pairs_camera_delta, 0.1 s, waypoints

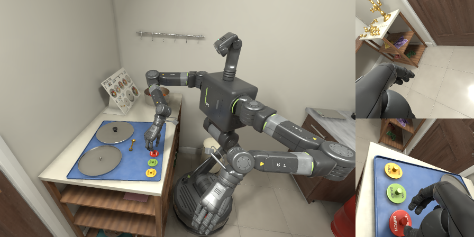R -139 167 981, -5 84 55, -59 42 -69, 28, tips 15 25 124, 24 68 125, 6 69 126, -10 40 65, -22 39 60. L 100 321 578, -5 83 55, 72 -35 60, 96, tips 15 12 123, 21 -106 124, 4 -106 125, -13 -107 122, -28 -104 102. Base. Camera 747, 5 -84 -55

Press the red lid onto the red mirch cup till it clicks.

R: position x=-1 y=+22 z=+16 rotation rx=-0.2 ry=-0.4 rz=-0.2 grip=-1 thumb thumb_x=+0 thumb_y=+0 thumb_z=+0 index index_x=+0 index_y=+0 index_z=+0 ring ring_x=+0 ring_y=+0 ring_z=+0 little little_x=+0 little_y=+0 little_z=+0 | L: position x=+0 y=+0 z=+0 rotation rx=-0.1 ry=+0.0 rz=+0.0 | base forward=+0 left=+0 turn_left=+0.0
